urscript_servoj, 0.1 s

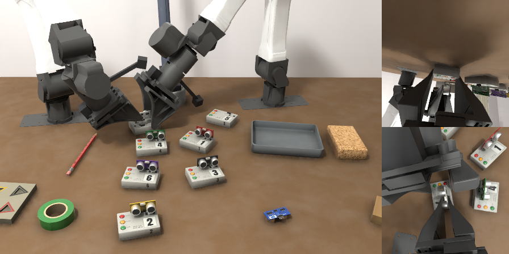R joints 30 -19 149 43 59 106, 170 -95 48, -16 50 -85, 96 28 -2, 13. L joints 77 1 139 -5 92 3, 149 -61 19, 20 -68 -70, 96 28 0, 49. Camera 1000 -105 480, -86 15 -49, 17 99 0
servoj([0.5197, -0.3357, 2.6004, 0.7502, 1.0352, 1.8474]) # right
rq_move(211) # right
servoj([1.3406, 0.0140, 2.4224, -0.0877, 1.6082, 0.0437]) # left
rq_move(88) # left

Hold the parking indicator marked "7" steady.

servoj([0.5235, -0.3466, 2.6003, 0.7498, 1.0554, 1.8510]) # right
rq_move(245) # right
rq_move(122) # left
